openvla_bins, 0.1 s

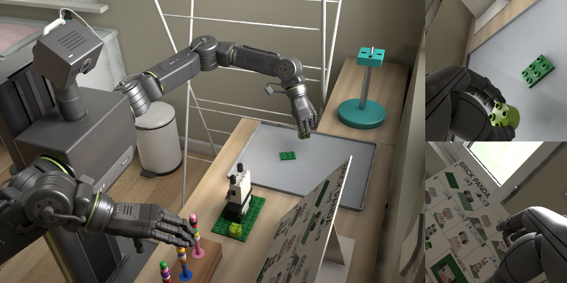R -83 172 718, 41 71 57, 91 -34 -23, 81, tips 13 -10 103, 18 89 104, 3 90 105, -11 90 102, -24 88 86. L 284 -29 1302, 26 74 62, -15 -60 79, 25, tips 13 -18 104, 20 -56 105, 5 -56 105, -8 -34 51, -17 -33 46. Base. Camera 854, -8 -79 -61

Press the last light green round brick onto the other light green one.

128 128 128 128 128 128 255 128 128 128 128 128 128 128 128 128 128 128 128 128 128 128 128 128 125 128 128 128 34 128 128 128 128 128 128 128 128 128 128 128 128 128 128 127 128 128 128
